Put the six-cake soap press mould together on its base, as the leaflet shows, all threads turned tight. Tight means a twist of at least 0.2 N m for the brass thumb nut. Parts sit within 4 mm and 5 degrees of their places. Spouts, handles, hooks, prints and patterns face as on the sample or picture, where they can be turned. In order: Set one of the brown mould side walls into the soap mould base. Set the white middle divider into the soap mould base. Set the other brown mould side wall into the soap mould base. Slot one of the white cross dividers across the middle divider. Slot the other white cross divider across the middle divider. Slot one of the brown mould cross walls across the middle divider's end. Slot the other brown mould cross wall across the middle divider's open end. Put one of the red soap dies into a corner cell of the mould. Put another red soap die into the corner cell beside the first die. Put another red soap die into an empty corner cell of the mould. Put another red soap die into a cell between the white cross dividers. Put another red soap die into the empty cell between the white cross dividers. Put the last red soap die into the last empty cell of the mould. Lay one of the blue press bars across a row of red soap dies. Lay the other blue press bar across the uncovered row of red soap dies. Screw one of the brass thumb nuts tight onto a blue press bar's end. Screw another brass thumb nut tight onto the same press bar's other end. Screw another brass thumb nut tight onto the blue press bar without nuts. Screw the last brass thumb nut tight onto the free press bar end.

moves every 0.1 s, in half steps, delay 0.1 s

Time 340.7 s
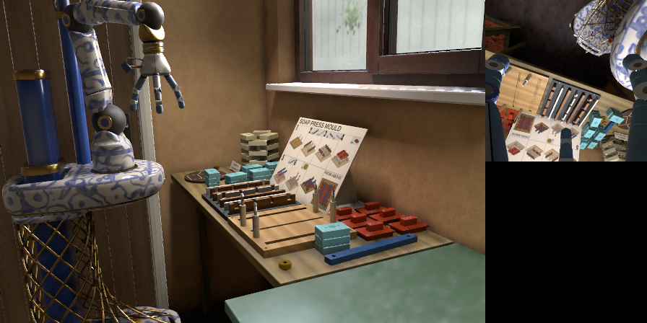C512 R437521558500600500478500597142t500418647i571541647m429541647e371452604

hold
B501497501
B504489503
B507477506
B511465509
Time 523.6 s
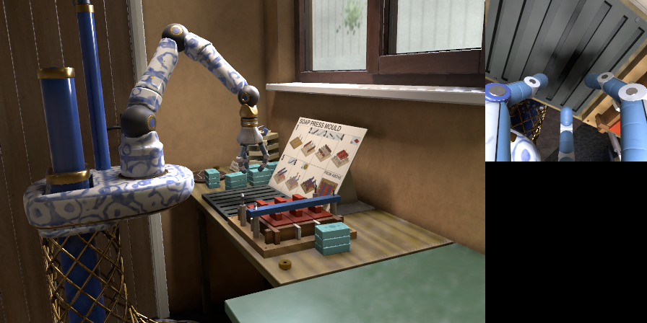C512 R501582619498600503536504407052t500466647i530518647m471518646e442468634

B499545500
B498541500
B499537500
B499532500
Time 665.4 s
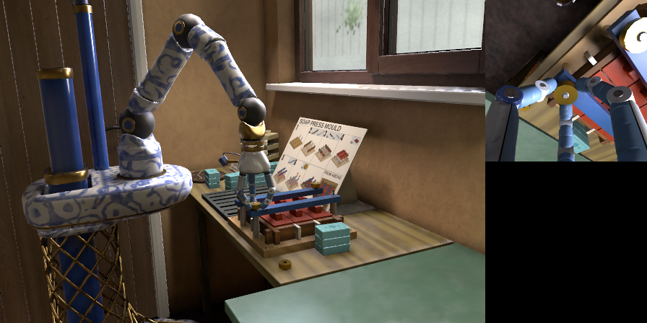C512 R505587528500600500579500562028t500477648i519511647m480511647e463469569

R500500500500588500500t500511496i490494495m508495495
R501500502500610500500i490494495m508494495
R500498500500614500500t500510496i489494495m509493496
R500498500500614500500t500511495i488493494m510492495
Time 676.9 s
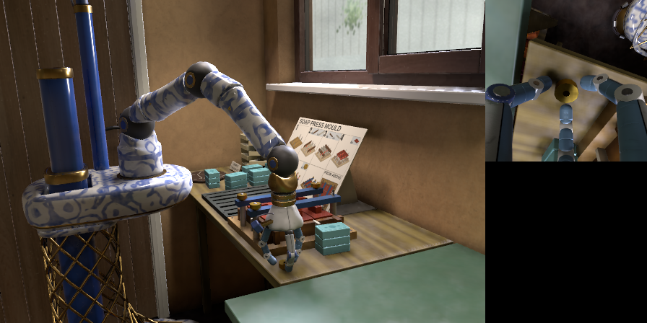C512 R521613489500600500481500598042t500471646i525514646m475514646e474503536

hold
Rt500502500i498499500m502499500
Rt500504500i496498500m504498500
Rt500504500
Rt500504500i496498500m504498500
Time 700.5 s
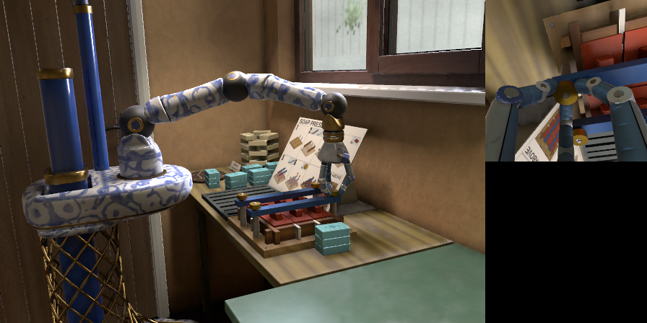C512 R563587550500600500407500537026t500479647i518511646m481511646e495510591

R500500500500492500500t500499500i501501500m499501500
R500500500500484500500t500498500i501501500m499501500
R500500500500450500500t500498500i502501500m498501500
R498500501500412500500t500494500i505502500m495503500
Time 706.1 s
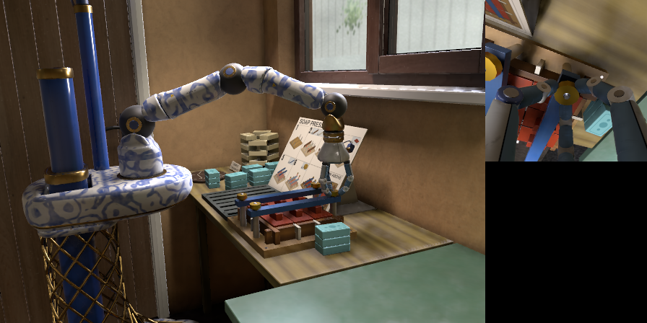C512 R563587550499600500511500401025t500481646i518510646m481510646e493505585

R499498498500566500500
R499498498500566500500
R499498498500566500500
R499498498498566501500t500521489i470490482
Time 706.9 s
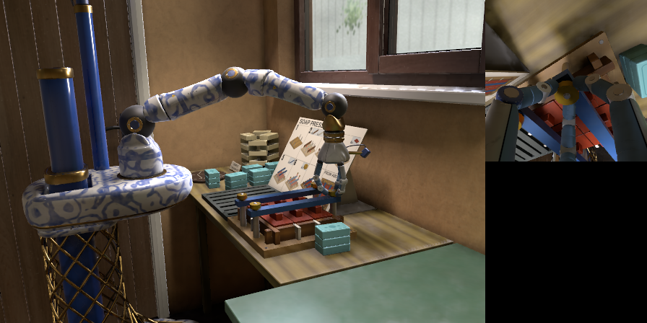C512 R564587550500600500425500434024t500481646i520506646m485514645e494507588

R497498499500550500500
R500500500500488500500i467497482m518475484
hold
Ri466498482m518474484
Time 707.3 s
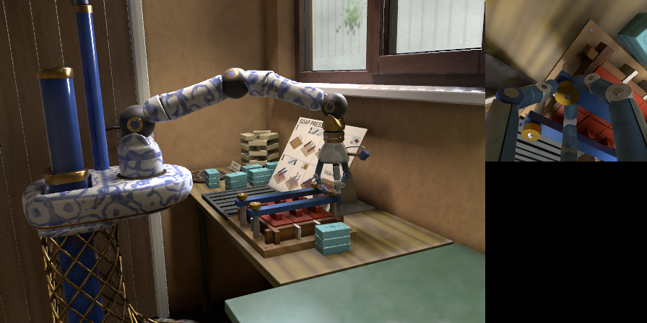C512 R564587550500600500417500444024t500481646i519506646m484514645e494508588

R498498501
hold
Rt501521489m520474483
R498498501500508500500
R497496502499514498500
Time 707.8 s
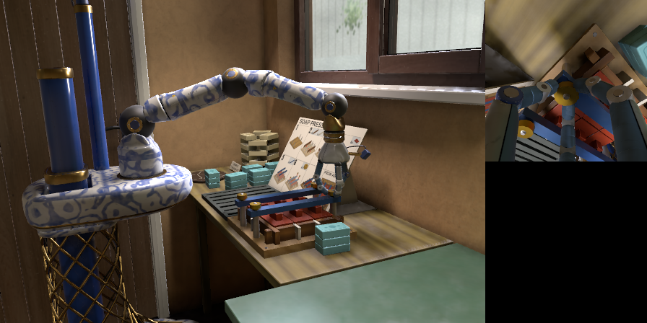C512 R564587550500600500418500443024t500481646i518509646m483513646e494507588

Rt501521489i468496482m519473482
hold
hold
Rt501515493i476497489m514480489
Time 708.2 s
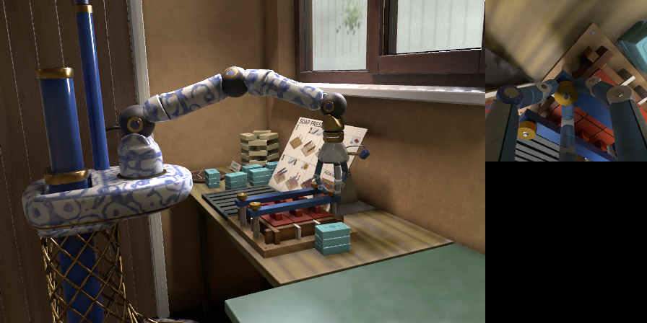C512 R564587550501600500415500447024t500481646i518509646m483512646e494507589

Rt500505499i493499498m505494498
Rt500499500i501500500m500501500
Ri501501500m499501500
Rt500499499i500502499m498501499
Rt500498499i500502499m498501499
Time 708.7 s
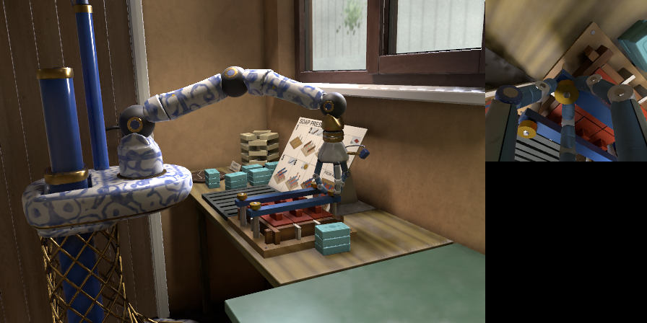C512 R563587550500600500415500448029t500478646i521509647m482514646e494506589

Ri500502499m498501500
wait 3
R500488500t500496500i503502500m497501500
R500474500t500490501i508506501m491503501
R500450500t500484501i513509501m486506501
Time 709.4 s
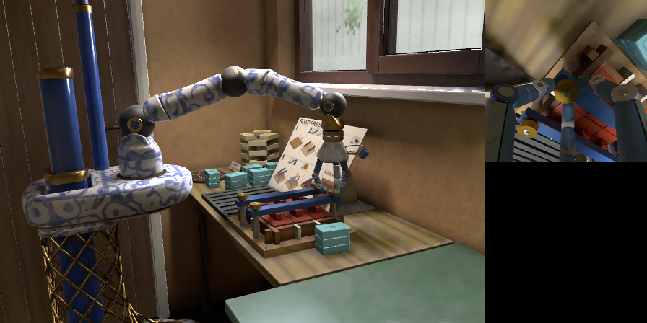C512 R563585550500600500415500448035t500474646i523512646m479515646e493505589

R500430500m488505501
R500418500m492503500
R500416500
R500428500
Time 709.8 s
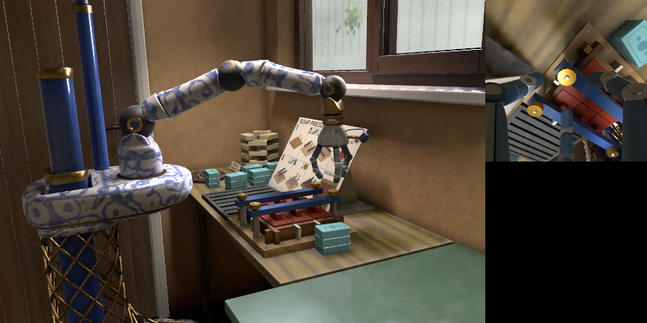C512 R563571550501600500415500448063t500460647i534520647m466520647e491500588

R500442500m499500500
R499462498
R499476498
R500490500
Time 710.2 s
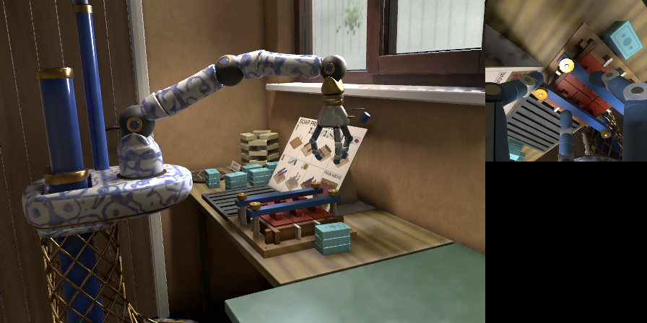C512 R563560550501600500415500448064t500460647i535520647m465520647e490497586

hold
hold
hold
hold
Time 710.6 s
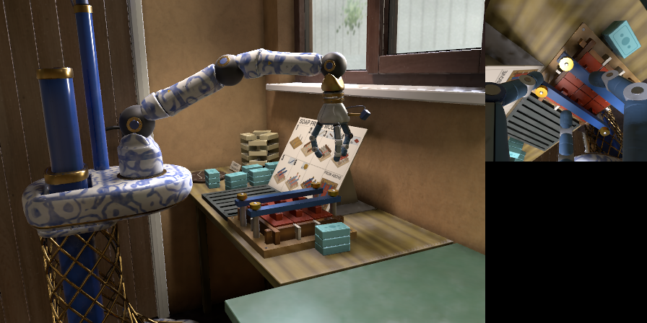C512 R563559550500600500415500448064t500460647i535520647m465520647e490497586

hold
hold
hold
hold
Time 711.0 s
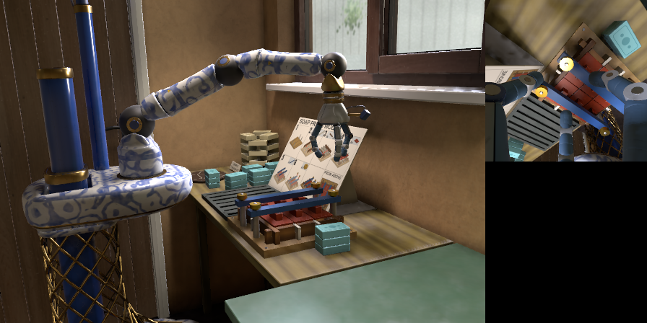C512 R563559550500600500415500448064t500460647i535520647m465520647e490497586

hold
hold
hold
hold
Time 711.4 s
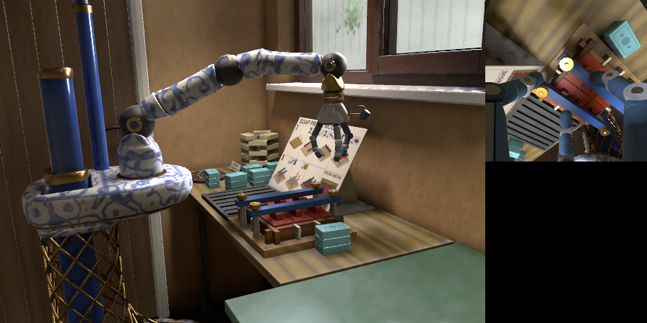C512 R563559550500600500415500448064t500460647i535520647m465520647e490497586

done
